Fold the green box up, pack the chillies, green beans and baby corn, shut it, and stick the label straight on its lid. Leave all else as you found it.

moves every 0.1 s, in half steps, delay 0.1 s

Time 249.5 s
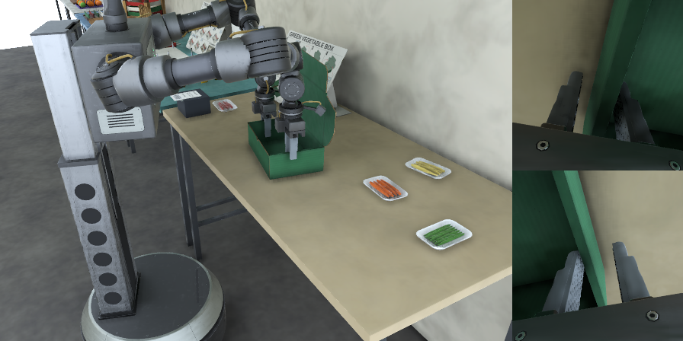C529 R520654551500600500525500403030e502562497 L502664617500600501526501403030e484566666

L498416508e477434512
L497452518499500502500
L495492524
L494524519
L499532510
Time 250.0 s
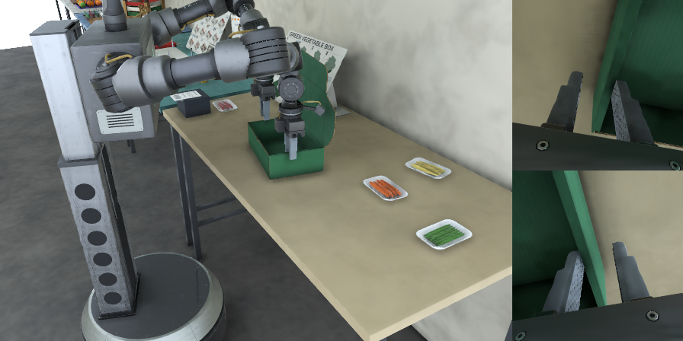C529 R520654551500600500525500403030e502562497 L502652620500600500526500403030e480555670

L499528502
L499526504502500501500
L499520504
L498516506
L499514504
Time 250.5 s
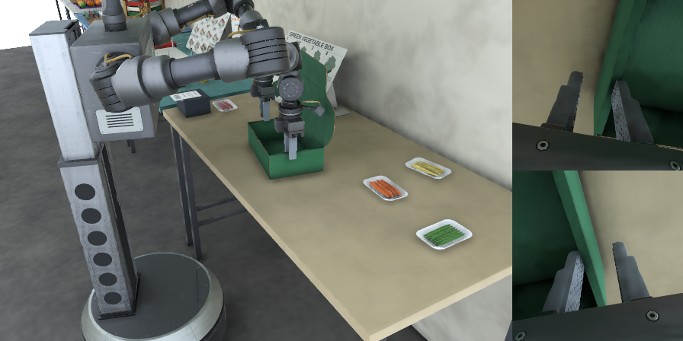C529 R520654551500600500525500403030e502562497 L502652620501600499526499403030e479556672

hold
hold
R502480501 L498492506
R502460494500504500530 L494472513504496501540
R504446468500522500500e480454471 L477460541502480501540
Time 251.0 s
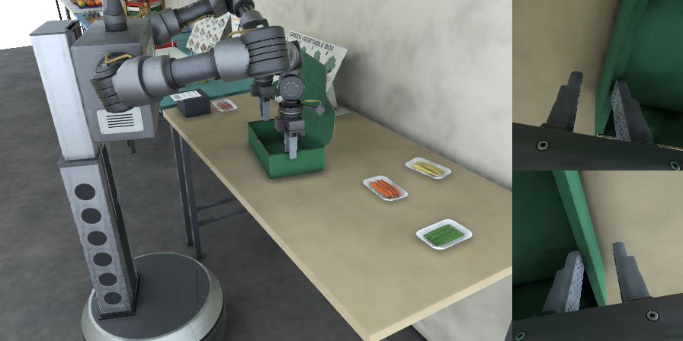C529 R520652551500600500525500403030e502562497 L501652621500600500526500403030e479556671

R504444440500542500500e471446451 L455462570500462500540
R513450424500558500500e470456442 L440474592500450500540
R524460428500566500500e475476446 L438482598500448500536
R535472434500566500500e480486456 L443488604500446500500
R540480439500562500500e482480471 L448490605499444502500
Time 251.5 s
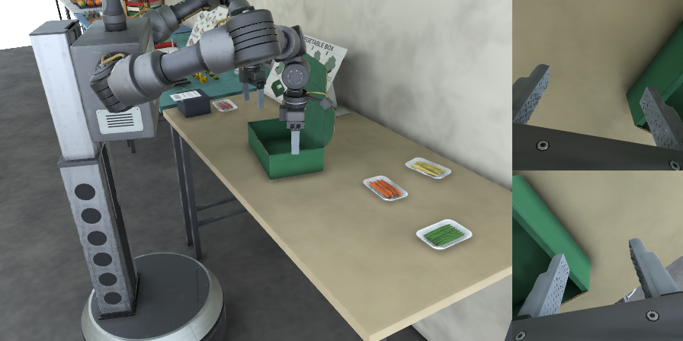C529 R523641537500600500485500401060e496552486 L490644639501600500556500417096e470551688

R533486449498550499500e486482483 L455492612499440502500
R524490463498538499500 L459498613501438503500
R512494483500520500500 L468502616502436501500e419516584
L473508615502434501500e417518577
L469514612500434500500e412526573
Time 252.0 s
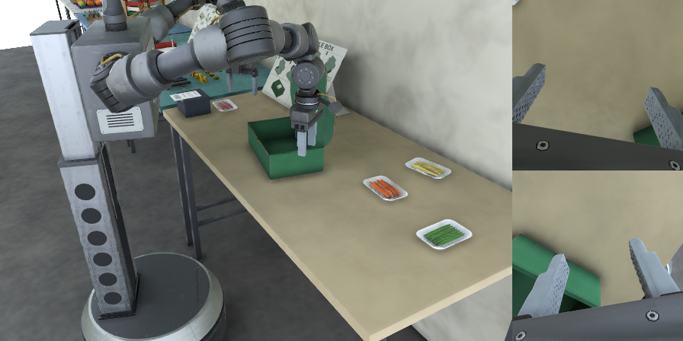C529 R530638528500600500454500411060e493550481 L481644666500600500590500456097e452553712

L460522609500434500500e412536569
L447532603500434500500e408544566
L441538597502436501500e408546559
L433542586502438501500e406550552
L434540578502442501500e406554546
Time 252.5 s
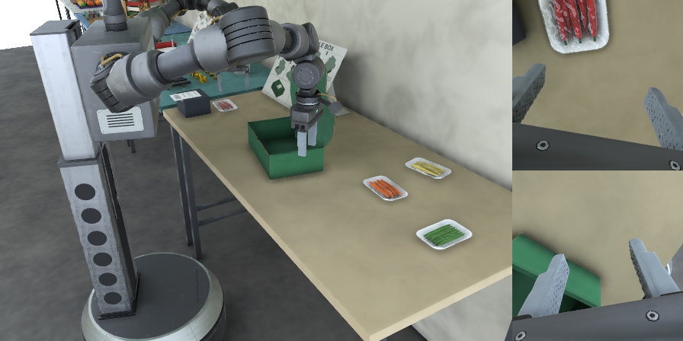C529 R530638528500600500454500411060e493550481 L469650690500600500600500509097e430561728

L444534560500454500500e421542532
L459526546500466500500e438532523
L478514524500482500500
hold
L500500500502500501500
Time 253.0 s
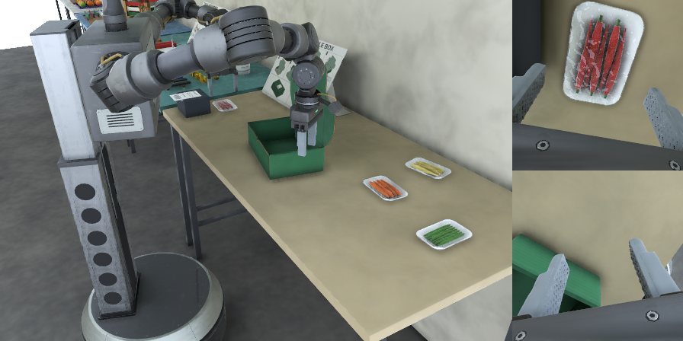C529 R529638528500600500454500411060e493550481 L459657702500600499592500538097e412571736

hold
hold
hold
hold
R498500499
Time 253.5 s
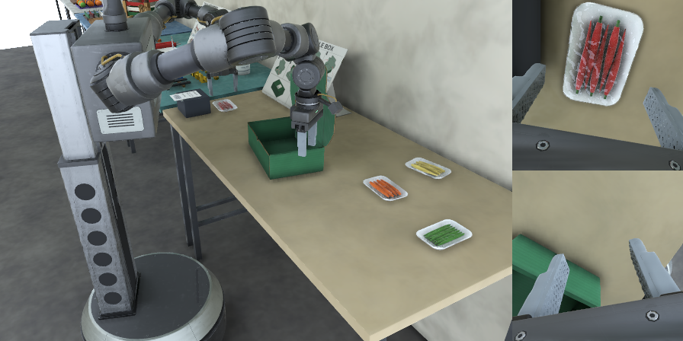C529 R530638528500600500454500411060e493550481 L459657702500600500592500538097e413571736

hold
R498498499 L498500499
hold
hold
R500500500
L500510500
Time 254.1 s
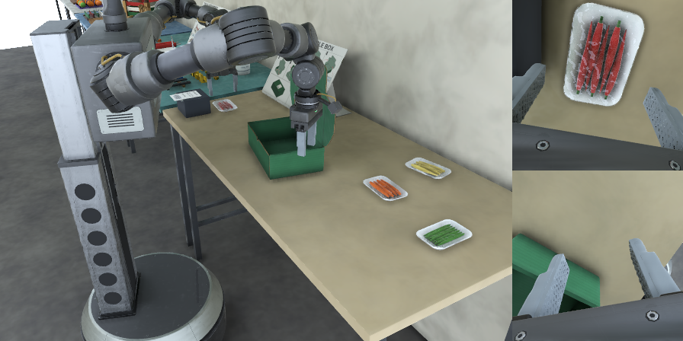C529 R529638528500600500454500411060e493550481 L459657702500600500592500538097e412571736

L501530504500496500500
L498548506500496500496
L500558506500496500500
L499558502
L500554500500498500496
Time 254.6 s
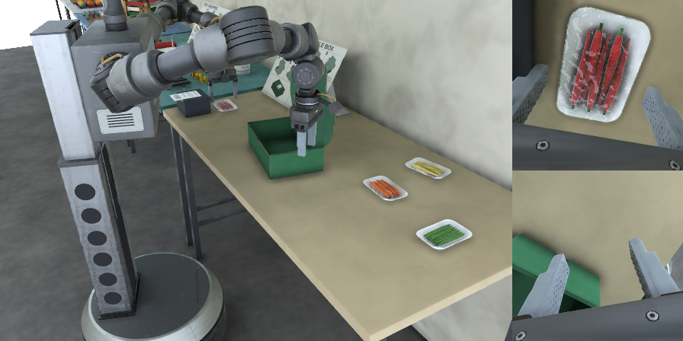C529 R529638528500600500454500411060e493550481 L459666703500600500592500540093e414574736

L500540500e503524503
L500520500501500498496
hold
L500500500500500500496
hold
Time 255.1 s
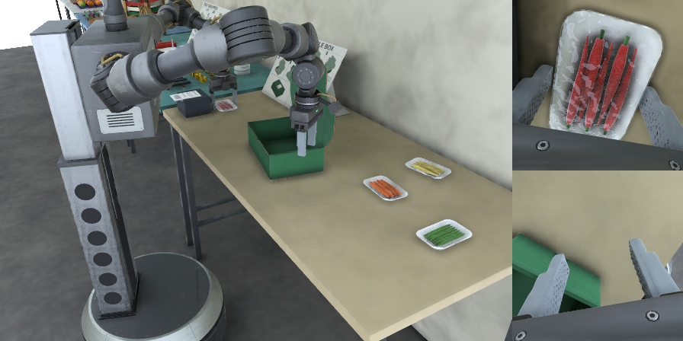C529 R529638528500600500454500411060e493550481 L459673703500600500591500540081e415578736

L500500500500500500496
hold
L500500500500500500496
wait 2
L500478500
L501456498
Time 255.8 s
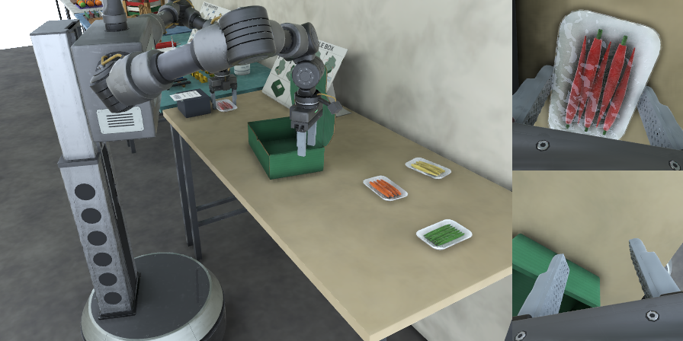C529 R529638528500600500454500411060e493550481 L459673703500600500591500541080e416578736

L513440485
L528442469500502500500
L553452445
L569462427500504500500
L581470414500504500500e612458451
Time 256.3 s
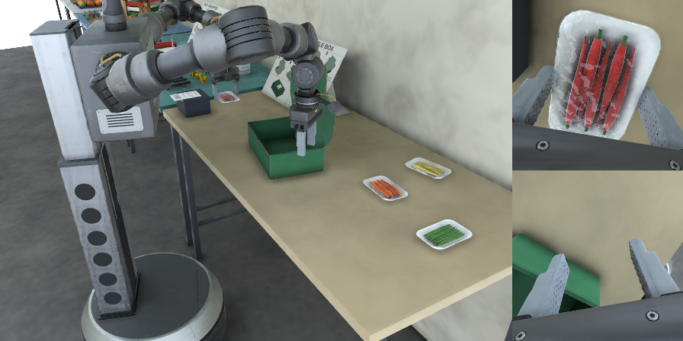C529 R529638528500600500454500411060e493550481 L464661698500600500592500540080e420572734

L582472412500504500500e610458442
L578470411500504500500e604462436
L572470409498504499500e595468431
L564470403498504499500e587468429
L550470398498504499500e580470424
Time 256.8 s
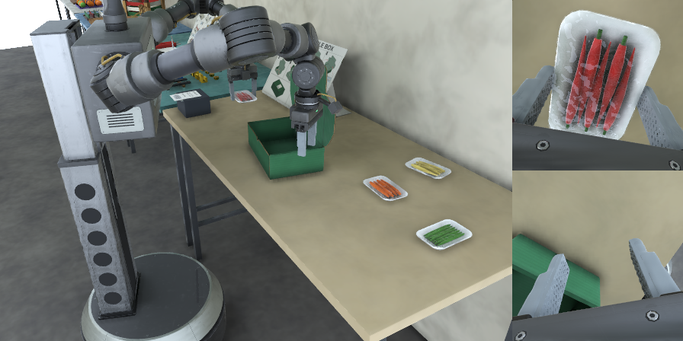C529 R529638528500600500454500411060e493550481 L483654677500600501593500537080e446563720

L538470390500504500500e575468421
L527470387500504500500
L519470384500504500500
L515470383498504499500
L517474384498504499500
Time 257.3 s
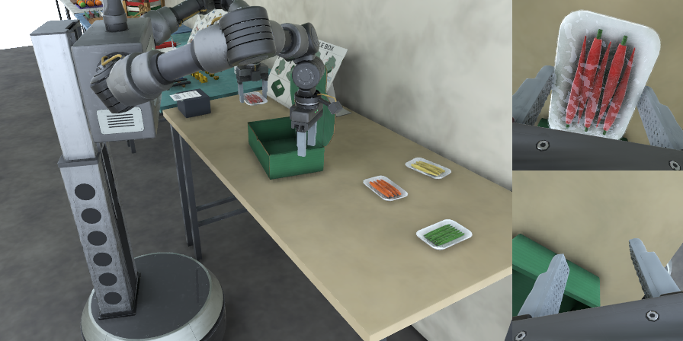C529 R529638528500600500454500411060e493550481 L492647651500600501594500534080e464556700

L522478383498504499500
L529486386500504500500e549484396
L536494385500504500500e547492391
L543502390500504500500e540498391
L547508391500504500500
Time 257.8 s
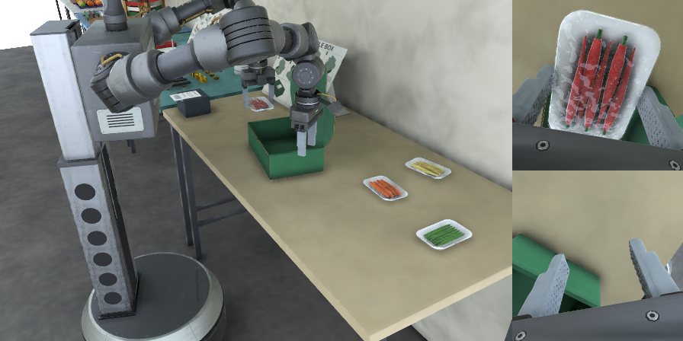C529 R529638528500600500454500411060e493550481 L497642623500600501595500531080e476552676

L550510392500504500500
L552512393499504497500
L552514393499504497500
L550520398499504497500
L538542424
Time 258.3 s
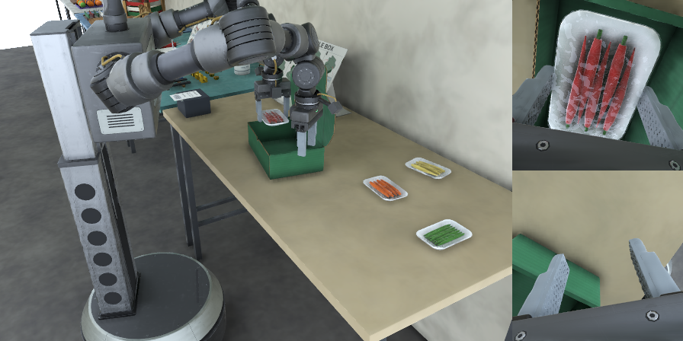C529 R529638528500600500454500411060e493550481 L509645597499600500596500528080e484556649

L523568453501502498500e510548440
L510588482e511556470
L503590497e511558485
L501576503e509552497
L501558503e506540500
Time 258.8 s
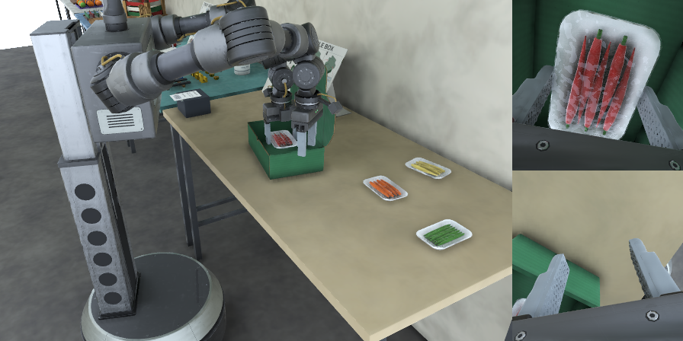C529 R529638528500600500454500411060e493550481 L515661585500600501597500526080e486567635

L500542500e504530495
L499536502500500500500
L499524502
L500510500
hold
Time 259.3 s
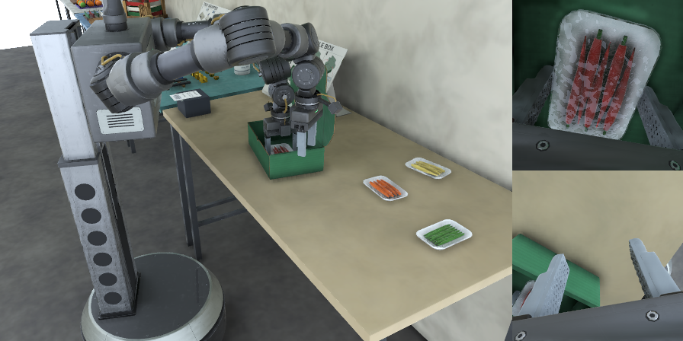C529 R529638527500600500454500411060e493550481 L515672586500600500597500526080e487575634

hold
L500500500500500500517
hold
hold
hold
hold
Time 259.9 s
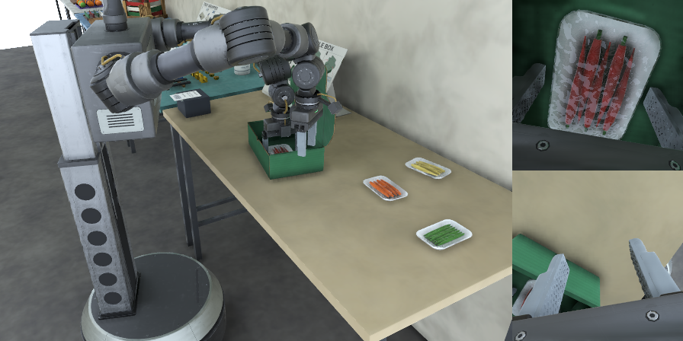C529 R529638528500600500454500411060e493550481 L515672586500600500597500526097e487575634

hold
L498490499
L498472499
L500448500
L500422500
L499406502
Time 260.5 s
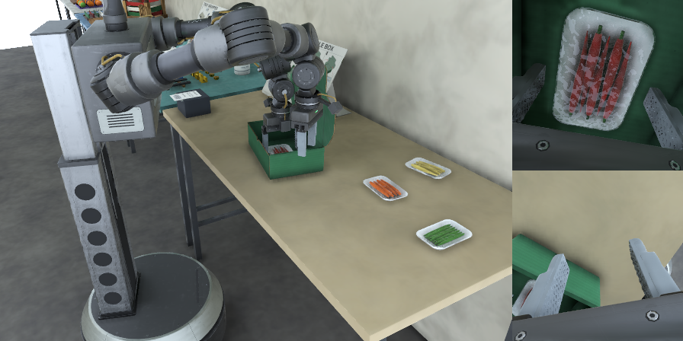C529 R529638527500600500454500411060e493550481 L515666586500600500597500526097e487572634

L500400500
L500410500e484436503
L498432499e485448500
L498456499
L500478500
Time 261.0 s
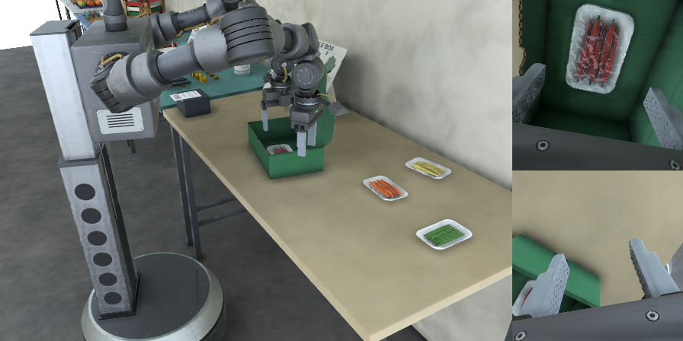C529 R529638527500600500454500411060e493550481 L515645586500600500597500526097e484558636

hold
hold
hold
R502504482500494500537 L487498515500506500500
R506508460500488500500 L473496532500514500500
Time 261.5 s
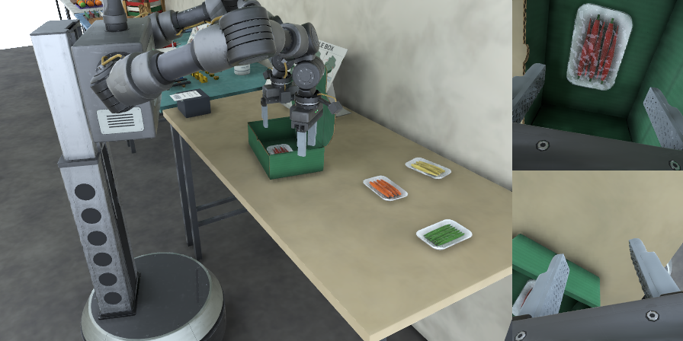C529 R529638527500600500454500411060e493550481 L515644586500600500597500526097e483556636

R511514430500480500500 L457490556500522500500
R513516412500474500500 L444488573500528500500
R514520395498470499500 L436486585500532500500
R515520392498468499500e471508445 L436486591500536500500e477472602
R516520388500468500500e472508447 L441484597499536502500e470472602
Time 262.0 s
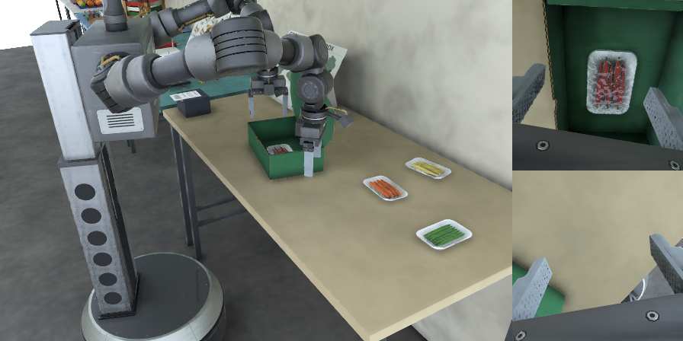C529 R532642508500600500472500404097e489552471 L503641601501600500600499505097e482552653

R516520388500466500500e472514449 L443484602499538502500e464474602
R516522390500466500500e476530449 L451484602499536502500
R517522390498466499500 L457484604502536501500
R517522386498468499500 L462484608502536501500
R517522390499468497500e482530465 L462488608502538501500
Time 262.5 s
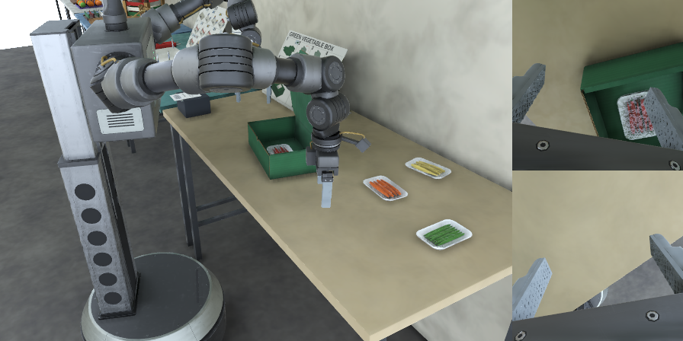C529 R536647481500600500500500400097e483557459 L491637625501600500597499475097e473546678

R516522390500468500500e487532473 L464492610499538502500
R517522390500466500500e495534482 L464494610499536502500
R517520392498468499500e501530490 L465498606502536501500
R515520398498470499500 L467500601502534501500
R512516416498474499500 L475500580502528501500
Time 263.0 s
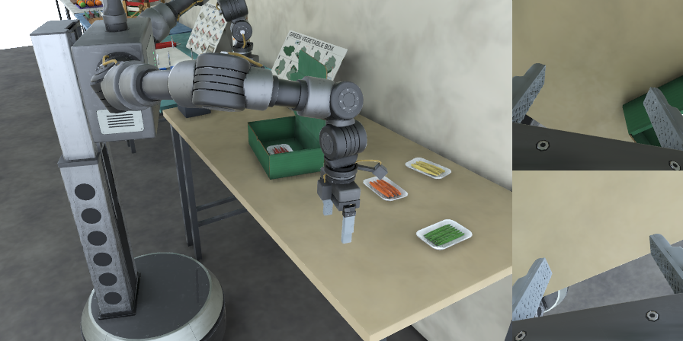C529 R540652455500600500526500403097e481564453 L483636651500600500584500447097e458546701

R511510438500480500500e509522505 L482500559500520500500
R506506466 L490500532500512500500
L496500513
R501500498
hold
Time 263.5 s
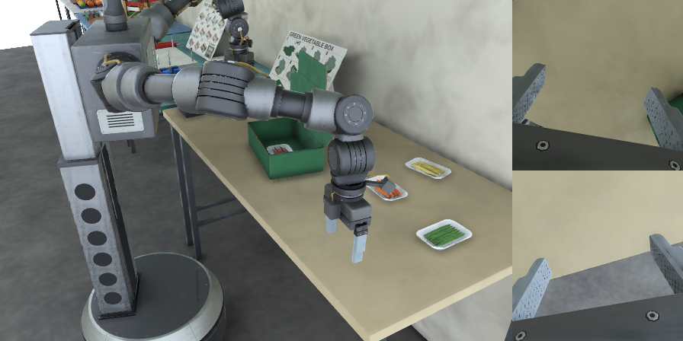C529 R542654444500600500537500407097e483569454 L479636661500600499577500436097e449548712

hold
B503500501
B513500503
B527500507
B541500512
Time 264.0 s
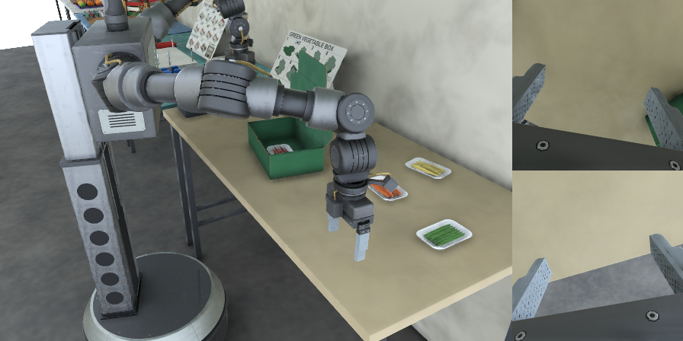C529 R544653445500600500537500407097e485569455 L481635662501600500577499437097e451548712

B552501516
B561501518
B565501518
B566501516
B563501516
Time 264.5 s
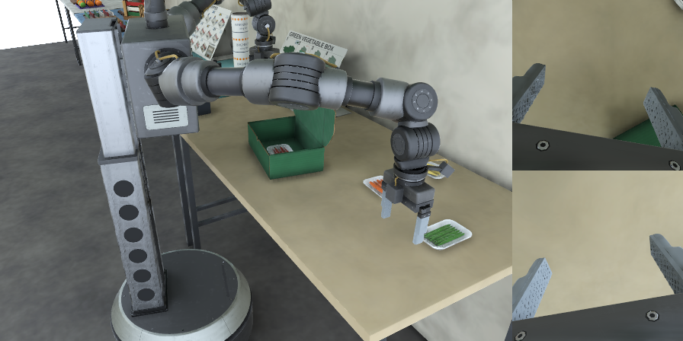C529 R580654459500600500542500409097e517569464 L506636672500600500581500441097e470548719

B556501514
B546501512
B534501509
R494496498 B520500505
hold
